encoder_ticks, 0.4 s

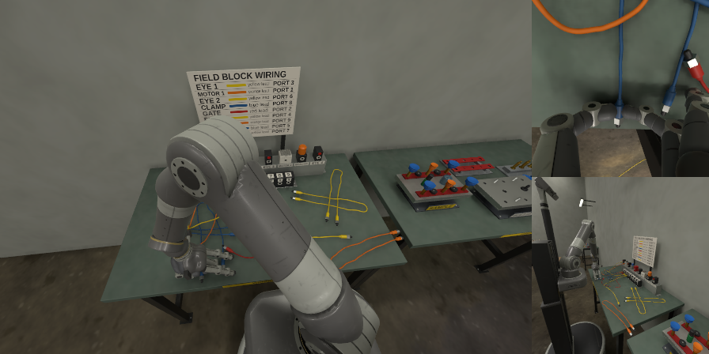R joints -43 37 14 119 -29 39 147, 310 345 5, -4 -12 -99, 8 -99 12, 6, tips 0 -17 157, 30 111 168, 0 12 159, -30 111 168. Torso joints 796. Base. Head -8 47. Camera 19 146 815, 67 -9 -73, -14 -99 0
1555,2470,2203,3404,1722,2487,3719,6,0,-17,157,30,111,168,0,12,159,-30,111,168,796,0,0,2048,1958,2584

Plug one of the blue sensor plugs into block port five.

1565,2444,2212,3404,1721,2519,3686,0,0,-4,150,30,100,175,0,-9,146,-30,100,175,796,0,0,2048,1958,2584
